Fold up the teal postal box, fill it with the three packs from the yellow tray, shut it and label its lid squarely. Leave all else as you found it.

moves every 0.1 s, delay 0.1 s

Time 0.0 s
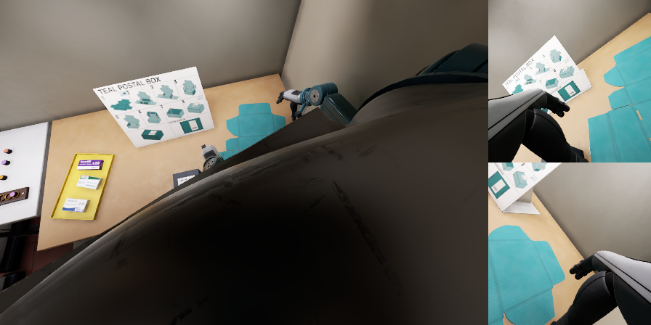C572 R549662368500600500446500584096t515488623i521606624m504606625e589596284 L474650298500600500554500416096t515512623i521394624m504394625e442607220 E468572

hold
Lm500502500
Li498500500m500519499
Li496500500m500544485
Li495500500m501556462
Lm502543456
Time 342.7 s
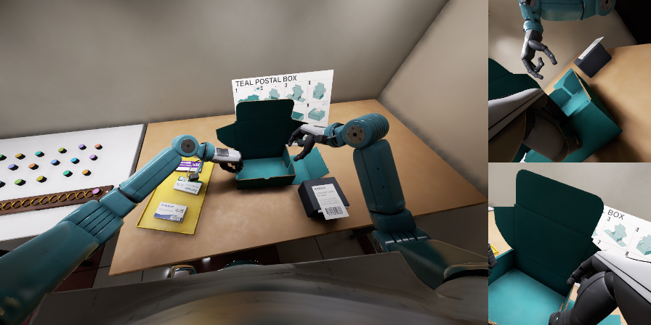C554 R549609341460591493486502599033t515514624i516580625m506544574e593602263 L494632337525596509405527481000t514466623i517448624m507454561e418593273 E494554

R553505498497496507500 Li507532479
R552509498497495507500e520492489
R550514499497494507500e516492493
R547522501497493506500e513492498
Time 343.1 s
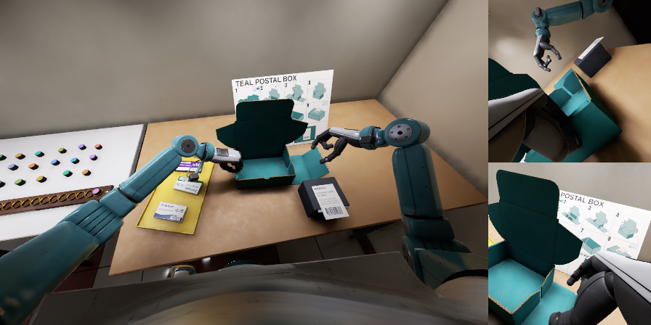C554 R573613340451586485477504597033t515514624i516580625m506544574e602599258 L494632337525596509405527481000t514466623i517448624m507454561e418593273 E494554

R543528504498492505500e510492504
R536535507498492505500e505493511
R529539509499493504500
R520536510499494502500
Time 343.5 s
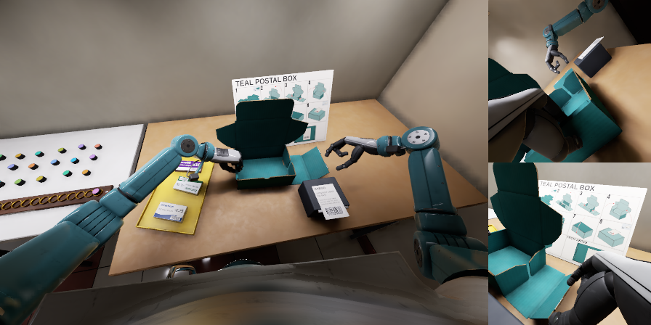C554 R586625341447582478467504594033t515514624i516580625m506544574e604595262 L494632337525596509405527481000t514466623i517448624m507454561e418593273 E494554

R513529509499496501500
R507517506
hold
hold
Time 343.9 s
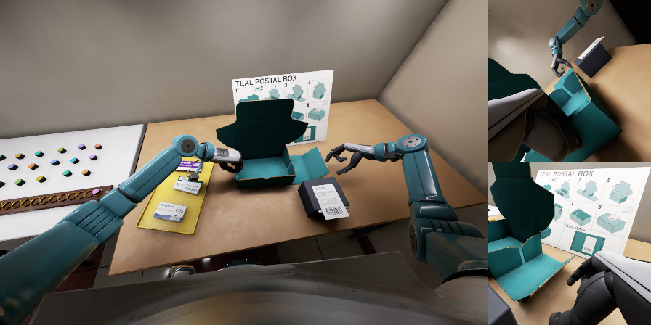C554 R590633343446581475463504593033t515514624i516580625m506544574e604594267 L494632337525596509405526481000t514466623i517448624m507454561e418593273 E494554

hold
hold
R500501501500499500500
R500502502
hold
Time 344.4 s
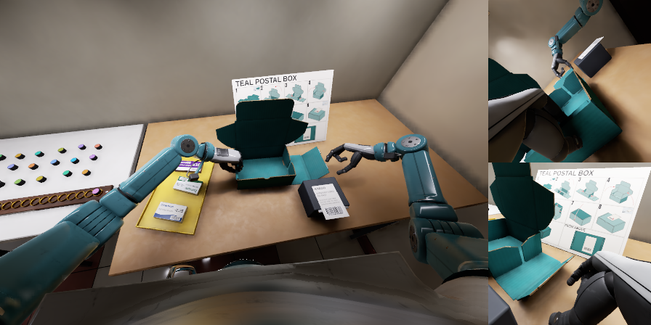C554 R590633343447581475462504593033t515514624i516580625m506544574e604594267 L494632337525596509405526481000t514466623i517448624m507454561e418593273 E494554

hold
hold
R496510502 L499515499
R491519501
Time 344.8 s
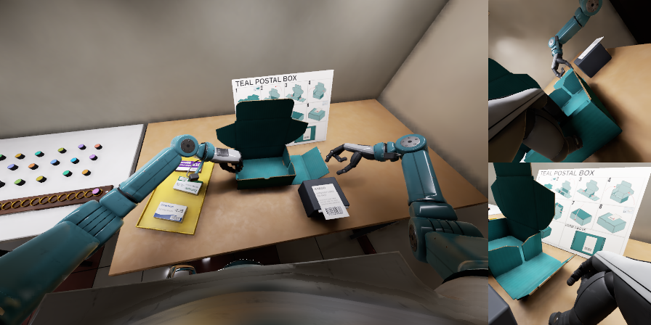C554 R589634343447581475463504593033t515514624i516580625m506544574e603594267 L494632337525596509405526481000t514466623i517448624m507454561e418593273 E494554

R486520500 L499515498
R483515500
R481510499 L499515497
R482506499
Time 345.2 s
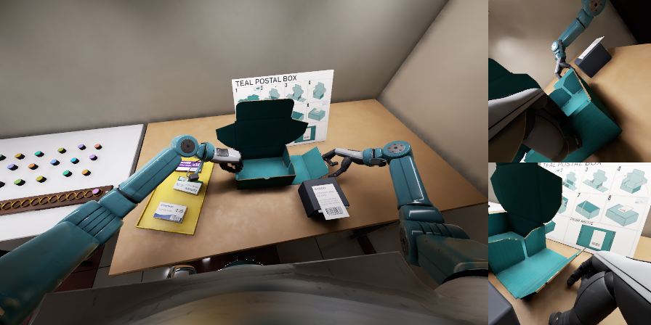C554 R582641342447581475462504593033t515514624i516580625m506544574e599597265 L494632336525596509406527481000t514466623i517448624m507454561e418593272 E494554

R484504500
R486502500
R487501500
R488501499
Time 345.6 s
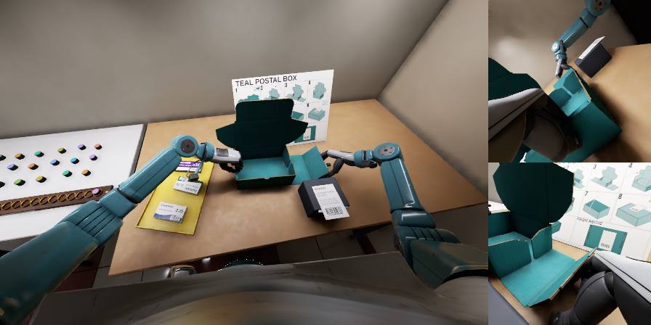C554 R575641342447581475463504593033t515514624i516580625m506544574e597600264 L494632336525596509406527481000t514466623i517448624m507454561e418593272 E494554

R492501500i499501500
hold
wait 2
R499501501
R496501501i500502501
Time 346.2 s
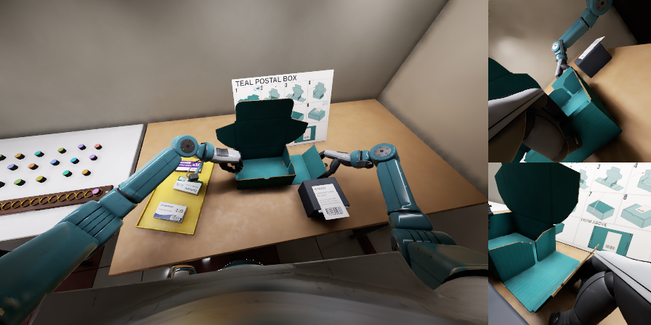C554 R574641342447581475463504593033t515514624i515580625m506544574e596600263 L494632336525596509406527481000t514466623i517448624m507454561e418593272 E494554

R494501500
R495502500
R496502500
hold
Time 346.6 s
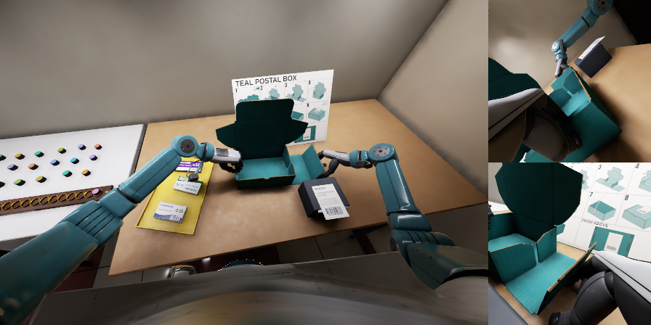C554 R572641342447581476463504593033t515514624i514580626m506544574e596601262 L494632336525596509406527481000t514466623i517448624m507454561e417593272 E494554

R497501500i501502500
R496500500i502502500
R496497500
R496495500
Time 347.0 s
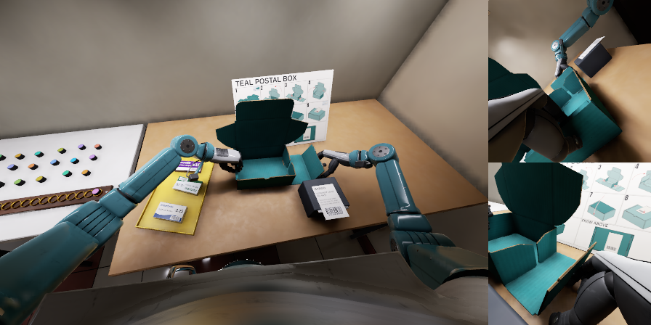C554 R572640341447581476463504593033t515514624i514580625m506544574e596601262 L493632336525596509406526481000t514466623i517448624m507454561e417593272 E494554

R496494501501497499500
R495493501503494498500i503501500
R495492501505492497500
R495493501505491496500i503502500
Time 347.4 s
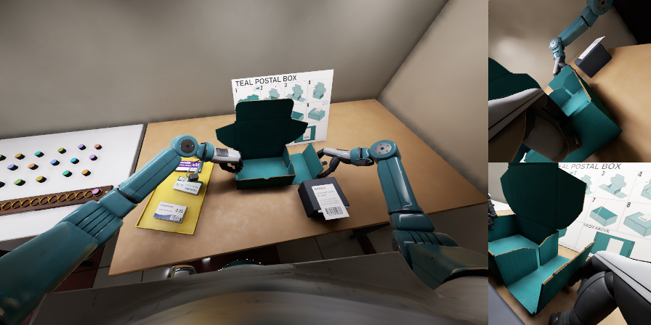C554 R572637342452585477457501590033t515514624i514580625m506544574e597600262 L493632336525596509406526481000t514466623i517448624m507454562e417593272 E494554

R495494501505491496500
R495495500506491496500
R495495500506491497500
R494494500506490498500
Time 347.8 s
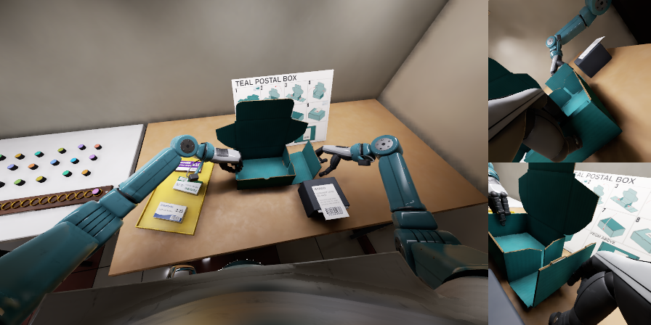C554 R572634342459589480447495585033t515514624i515580625m506544574e598599263 L493632336525596509406527481000t514466623i517448624m507454562e417593272 E494554

R494494501506489498500i503502501
R494494501506489498500
R494495500505491498500
hold
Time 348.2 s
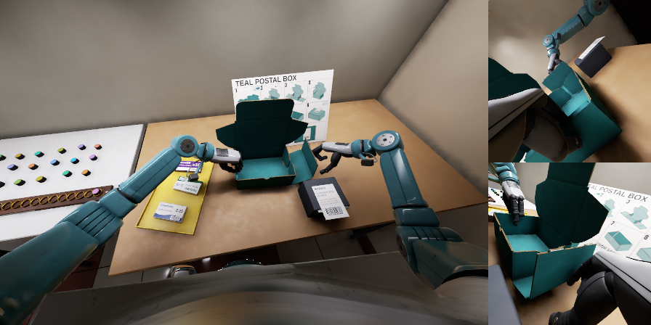C554 R571631343464592483437490577033t515514624i516580626m506544574e599598264 L494632336525596509406527481000t514466623i517448624m507454562e417593272 E494554

hold
R497503500
hold
R496501500501496500500
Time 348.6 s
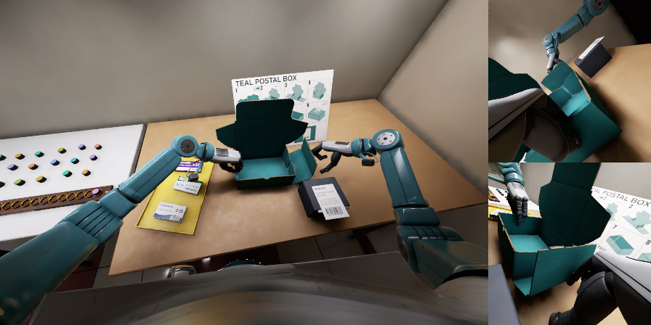C554 R571631343464592483437490577033t515514624i516580626m506544574e599598264 L494632336525596509406527481000t514466623i517448624m507454562e417593272 E494554

R495499500504492500500i501503500
R493497500506488499500
R492496501507487499500
R492496501507487500500
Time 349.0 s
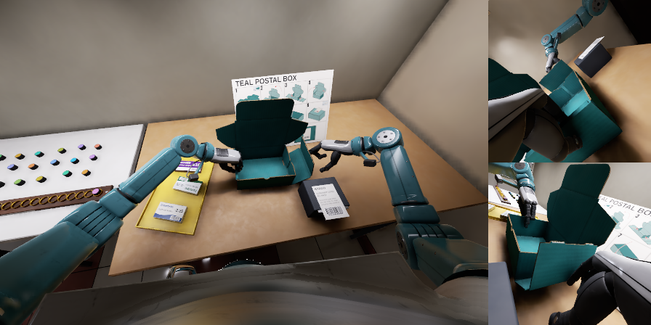C554 R569629343467594487426483565033t515514624i516580625m506544574e599597266 L494632336525596509406527481000t514466623i517448624m507454562e417593272 E494554

R491495501507487501500
R491495501507487501500
R491494502508488501500
R493496502506491501500i500502500
